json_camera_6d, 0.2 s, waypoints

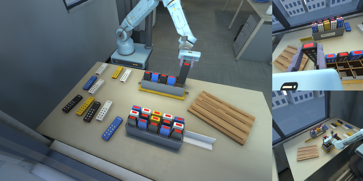R 238 -135 634, -32 84 -44, -94 -22 26, 39. Base. Camera 624, -5 -66 -75
{"arm": {"position": [0.238, -0.135, 0.634], "rotation": [-0.117, -0.497, -0.860, -0.941, -0.221, 0.256], "gripper": 0.039}, "base": [0.000, 0.000, 0.000]}

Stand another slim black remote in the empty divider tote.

{"arm": {"position": [0.237, -0.128, 0.632], "rotation": [-0.118, -0.496, -0.860, -0.942, -0.217, 0.255], "gripper": 0.000}, "base": [0.000, 0.000, 0.000]}
